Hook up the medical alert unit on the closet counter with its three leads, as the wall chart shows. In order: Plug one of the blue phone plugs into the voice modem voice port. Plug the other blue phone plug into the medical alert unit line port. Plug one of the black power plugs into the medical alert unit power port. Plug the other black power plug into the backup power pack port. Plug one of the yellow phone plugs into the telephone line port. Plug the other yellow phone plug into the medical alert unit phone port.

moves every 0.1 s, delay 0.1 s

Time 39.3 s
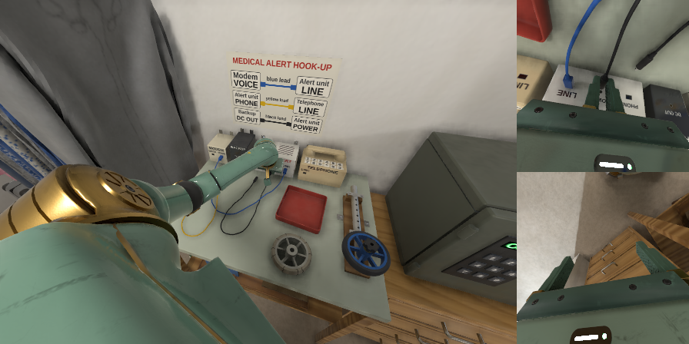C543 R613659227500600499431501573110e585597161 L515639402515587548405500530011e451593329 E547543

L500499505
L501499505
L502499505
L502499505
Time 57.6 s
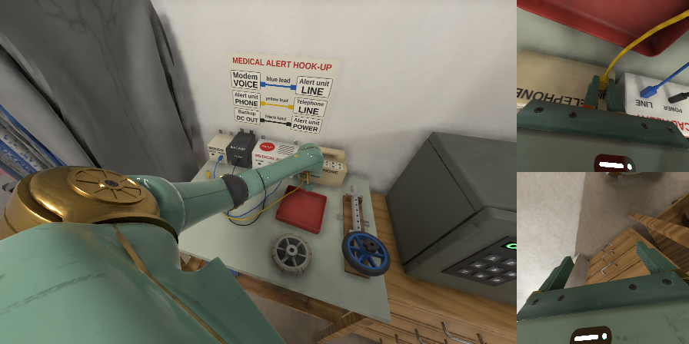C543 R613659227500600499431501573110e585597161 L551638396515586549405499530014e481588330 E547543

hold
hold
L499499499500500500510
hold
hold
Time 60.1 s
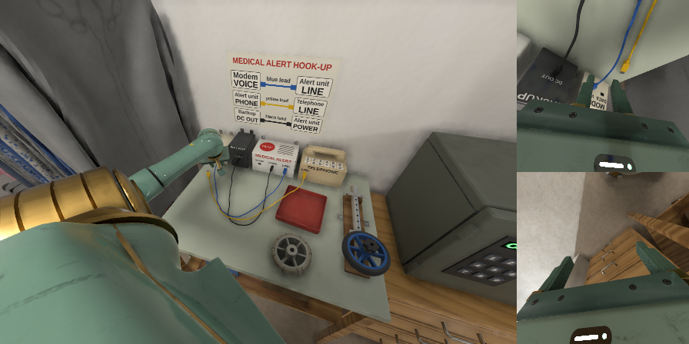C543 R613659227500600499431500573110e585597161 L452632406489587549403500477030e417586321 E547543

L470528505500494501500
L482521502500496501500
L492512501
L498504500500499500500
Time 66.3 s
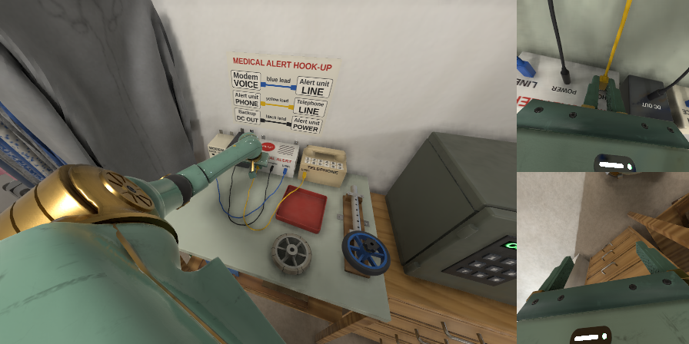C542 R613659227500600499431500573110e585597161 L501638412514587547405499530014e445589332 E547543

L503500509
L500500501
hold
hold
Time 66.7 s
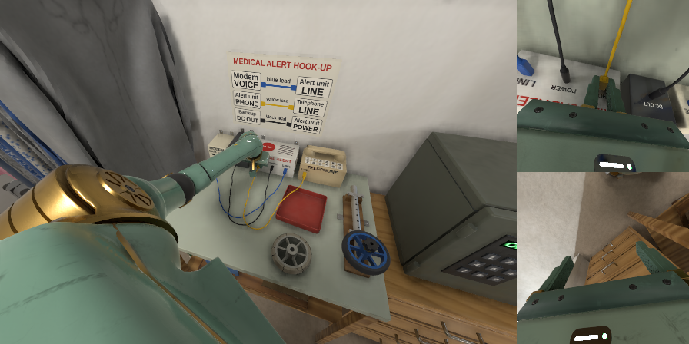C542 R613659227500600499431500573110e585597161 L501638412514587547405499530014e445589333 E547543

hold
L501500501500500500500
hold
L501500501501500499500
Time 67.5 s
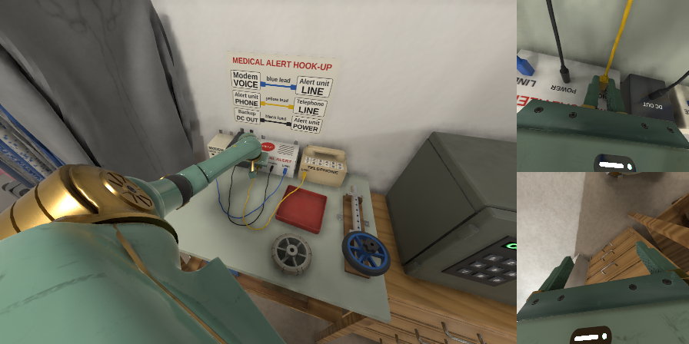C543 R613659227500600499431501573110e585597161 L501638412515586549405499530014e444589331 E547543

hold
hold
L500499499
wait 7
L500499500500500500510
hold
hold
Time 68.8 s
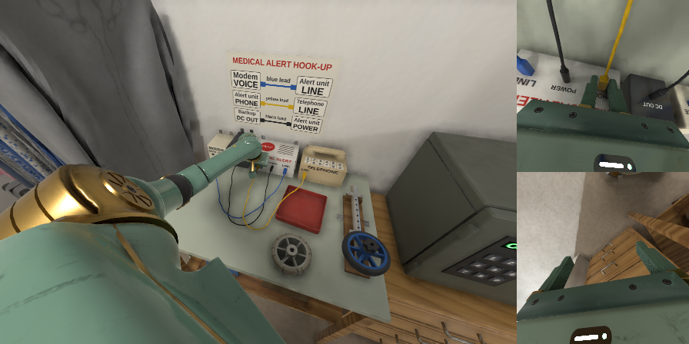C543 R613659227500600499431501573110e585597161 L501638412515586549405499530019e444589332 E547543

hold
L499498498
L497489492
L495477486500500500507
L494468480
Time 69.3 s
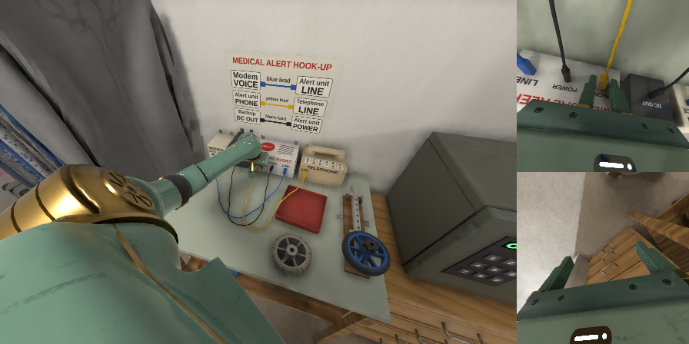C543 R613659227500600499431501573110e585597161 L501638411515586548405499530024e442589331 E547543

L493464475500500500512
L491463471
L491464470499500500512
L491468471
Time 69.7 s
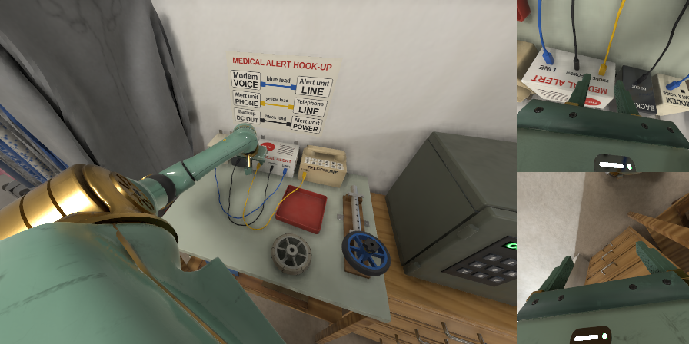C543 R613659227500600499431500573110e585597161 L497622400515586549405500530043e433587330 E547543

L492473474498500501505
L494479480
L496485486499500500500
L497492493
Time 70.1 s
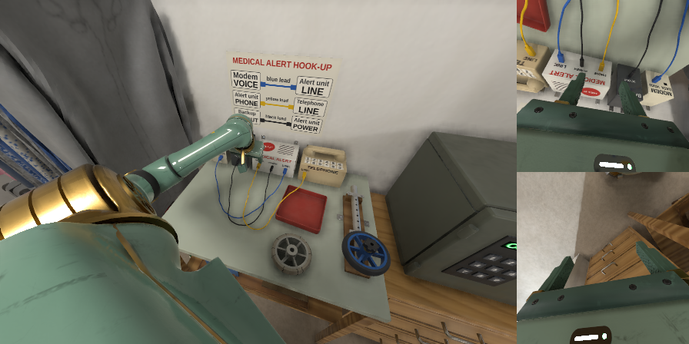C543 R613659227500600499431500573110e585597161 L494610390515587548405500530060e426583330 E547543

hold
hold
hold
hold
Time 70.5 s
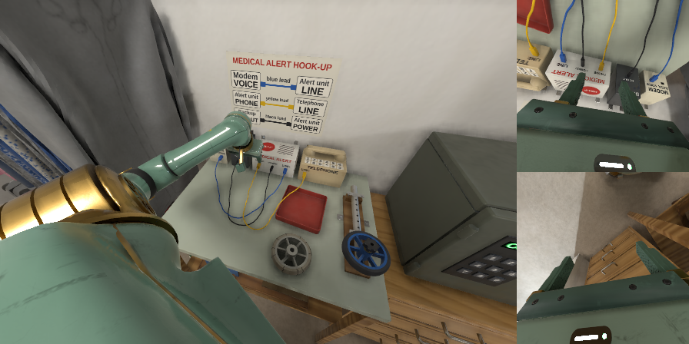C543 R613659227500600499431500573110e585597161 L493608388515587548405500530060e424582329 E547543

hold
hold
hold
hold
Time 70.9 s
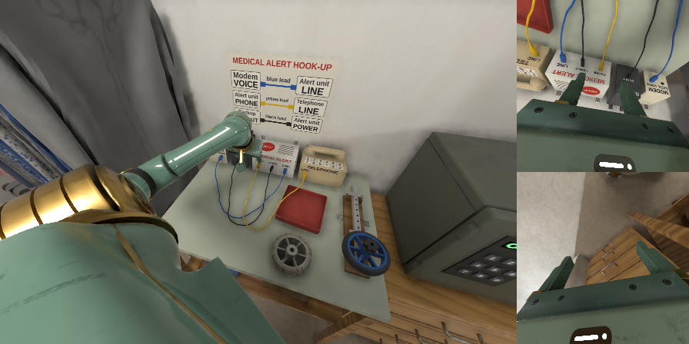C543 R613659227500600499431501573110e585597161 L493609388515587548405500530060e424582330 E547543

hold
hold
hold
hold
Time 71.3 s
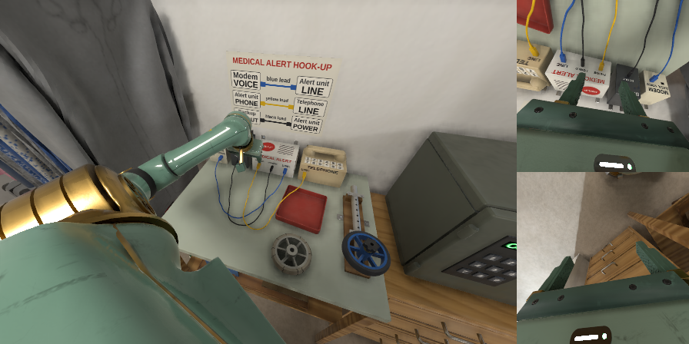C543 R613659227500600499431501573110e585597161 L493609388515587548405500530060e424582329 E547543

done
